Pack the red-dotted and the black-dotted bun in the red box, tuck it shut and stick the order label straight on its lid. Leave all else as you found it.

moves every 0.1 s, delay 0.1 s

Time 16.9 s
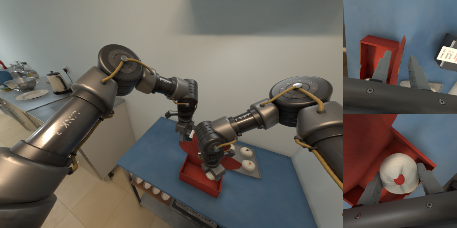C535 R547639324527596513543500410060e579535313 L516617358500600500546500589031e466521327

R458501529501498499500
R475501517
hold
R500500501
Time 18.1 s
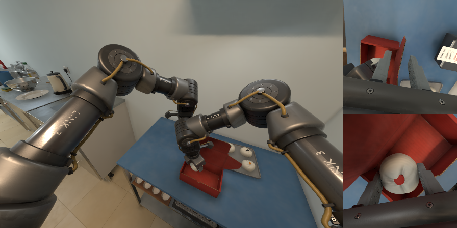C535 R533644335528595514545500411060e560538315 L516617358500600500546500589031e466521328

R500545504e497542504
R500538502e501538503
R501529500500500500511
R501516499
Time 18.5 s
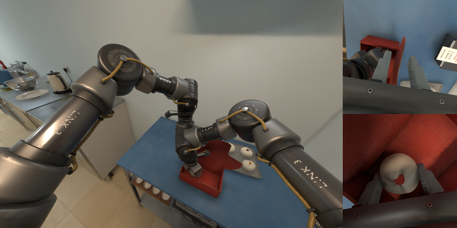C535 R534661336528595514545500411060e559554316 L516617358500600500546500589031e466521327

hold
R499500500
hold
hold
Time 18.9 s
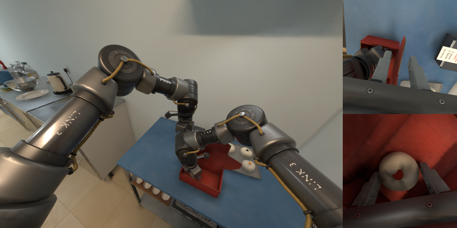C535 R534664336528595514545500411071e559558317 L516617358500600500546500589031e466521327

hold
R500482500
R500463500
R501448500
R504446496500500500504e510456496
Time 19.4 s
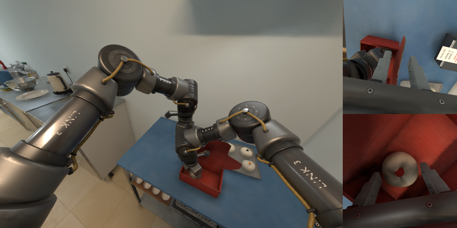C535 R534657336528595514545500411071e560553316 L516617358500600500546500589031e466521327

R520456486e517452493
R537471474501499499505e530459492
R552486465500498499500e542475492
R557494462500498499504e548487492
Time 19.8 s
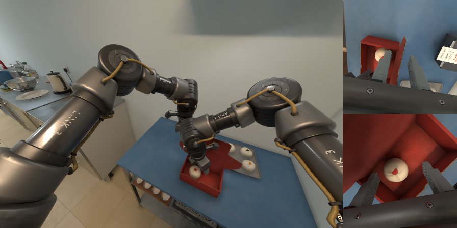C535 R541640331528595515546500411079e568535314 L516617358500600500546500589031e466521327

R559498461500498499500e548494491
R560499461501498498503e548495489
R561499465e551497485
R564499471500498498500e556499481
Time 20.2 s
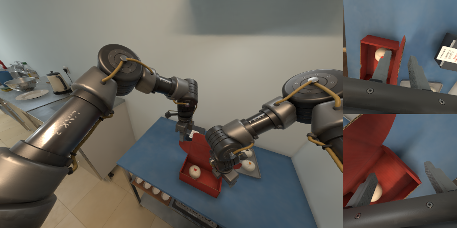C535 R563638316529594517549501413086e586531311 L516617358500600500546500589031e466521327

R568499482500498498500e566500473
R569500494500498498500e571502465
R565500513501498498500e567503460
R557500532501498498500e557510462
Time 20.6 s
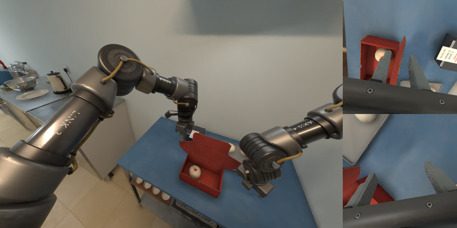C535 R589637308530594518551500414086e611531300 L516617358500600500546500589031e466521327

R544501550501498498500e537516475
R533503561501498498500
R523506567501498498500e501521505
R518510569501498498500e492523513
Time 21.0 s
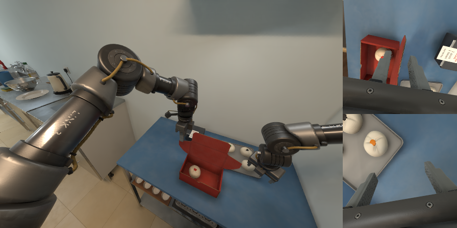C535 R609638328532593520554500416086e627538290 L516617358500600500546500589031e466521328

R515513570501498499500e485527519
R514514568502497499500e481529521
R511513561
R508511552502498498500
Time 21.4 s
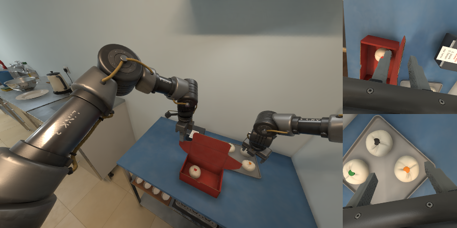C535 R616643351533592521556500417086e623546295 L516617358500600500546500589031e466521327

R503506533e482515514
R499503514e493509505
hold
hold
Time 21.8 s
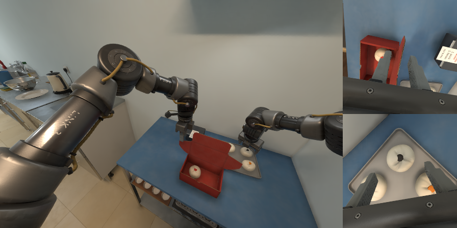C535 R619646365534591523557499418086e617552300 L516617358500600500546500589031e466521327

hold
hold
hold
R498500501
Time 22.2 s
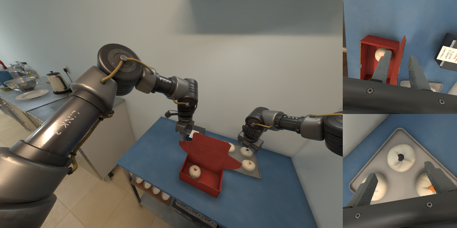C535 R618646365534591523557500418086e617552301 L516616358500600500546500589031e466521327

R498500501
hold
hold
hold
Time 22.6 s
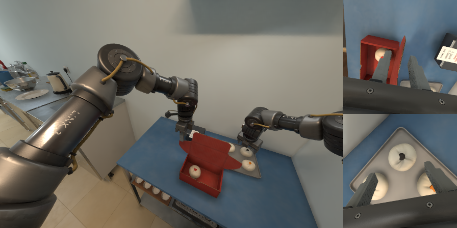C535 R618646365534591523557500418086e616552301 L516616358500600500546500589031e466521327

R506513503500506500500
R512526505500511500500
R515535506500511500500
R514532507500507500500
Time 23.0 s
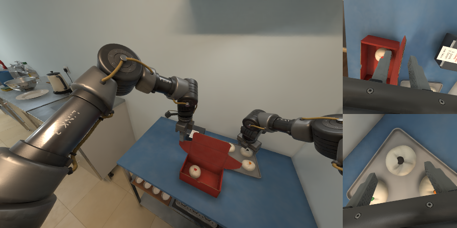C535 R621652367536591520549500413086e614556303 L516616358500600500546500589031e466521327

R513530506500504500500
R511524505e492527502
R506515502
hold
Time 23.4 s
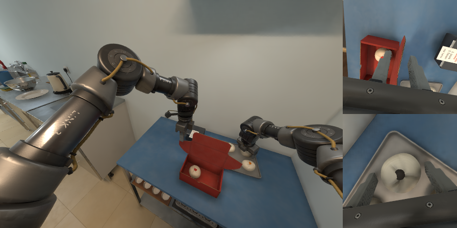C535 R626664369536591518545500410086e609568305 L516617358500600500546500589031e466521327

hold
R500499501500500500474
hold
hold
